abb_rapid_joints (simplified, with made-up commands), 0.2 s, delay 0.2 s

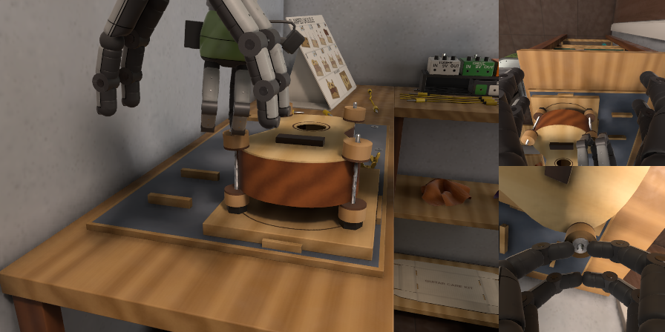R joints -44 40 20 38 141 113 74, 523 218 140, 10 4 -99, -38 92 0, 11, tips 18 -14 131, 18 13 131, -18 7 130, -18 -7 130. L joints 26 -5 72 50 71 -160 -136, 478 397 220, 0 0 -100, 100 0 0, 126, tips 18 71 147, 18 -71 147, -18 -71 147, -18 71 147. Torso joints 779. Base. Camera 324 726 293, 28 -90 -34, -95 -30 0
T_ROB_R: MoveAbsJ [-44.2,40.5,19.7,37.8,140.5,112.8,74.5], v10, fine, tool0;
T_ROB_R: g_MoveTo 11.0;
T_ROB_R: Set_thumb [18.3,-14.2,130.6];
T_ROB_R: Set_index [18.4,12.8,130.8];
T_ROB_R: Set_middle [-18.4,7.0,130.3];
T_ROB_R: Set_ring [-18.4,-7.2,130.1];
T_ROB_L: MoveAbsJ [26.4,-5.0,72.1,50.1,70.7,-160.4,-135.7], v10, fine, tool0;
T_ROB_L: g_MoveTo 126.1;
T_ROB_L: Set_thumb [18.1,71.2,147.0];
T_ROB_L: Set_index [18.4,-71.0,147.0];
T_ROB_L: Set_middle [-18.4,-71.1,146.7];
T_ROB_L: Set_ring [-18.4,70.6,146.7];
Set_torso [778.7];
Set_base [0.0,0.0,0.0];

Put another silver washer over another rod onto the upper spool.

T_ROB_R: MoveAbsJ [-43.7,36.0,25.1,40.8,137.6,118.5,70.2], v150, fine, tool0;
T_ROB_R: g_MoveTo 29.6;
T_ROB_R: Set_thumb [18.3,-23.6,130.6];
T_ROB_R: Set_index [18.4,22.5,130.8];
T_ROB_R: Set_middle [-18.4,20.5,130.2];
T_ROB_R: Set_ring [-18.4,-20.2,130.0];
T_ROB_L: MoveAbsJ [26.3,-5.1,72.3,50.1,70.7,-160.5,-135.6], v10, fine, tool0;
T_ROB_L: g_MoveTo 125.5;
T_ROB_L: Set_thumb [18.2,71.1,147.0];
T_ROB_L: Set_index [18.4,-70.9,147.1];
T_ROB_L: Set_middle [-18.4,-71.2,146.8];
T_ROB_L: Set_ring [-18.4,69.7,146.8];
Set_base [0.1,0.1,0.0];
